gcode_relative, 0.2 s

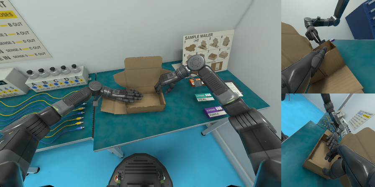R 483 -128 108, 0 11 -99, -5 99 11, 26, tips 15 26 125, 24 67 125, 6 67 125, -10 41 66, -22 39 59. L 462 76 8, -12 -47 -88, -7 89 -46, 28, tips 50 -106 74, 27 -144 97, 4 -154 102, -18 -145 98, -40 -122 87. Base. Head 0 47. Camera 115 0 570, 61 0 -79, 0 -100 0

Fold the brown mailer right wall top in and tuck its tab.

T1 G91 G1 X-0.2 Y0.3 Z-12.5 A-3.5 B-0.2 C0.0 S22.3
T1 M100 (thumb) 0.2 4.8 -1.8
T1 M100 (index) -0.5 -0.9 0.0
T1 M100 (middle) 0.0 -1.2 0.0
T1 M100 (ring) 0.1 0.0 -1.0
T2 G91 G1 X0.0 Y0.0 Z0.0 A0.0 B0.0 C0.0 S28.5
T2 M100 (thumb) 2.1 1.1 0.0
T2 M100 (little) 0.0 -0.7 -1.1
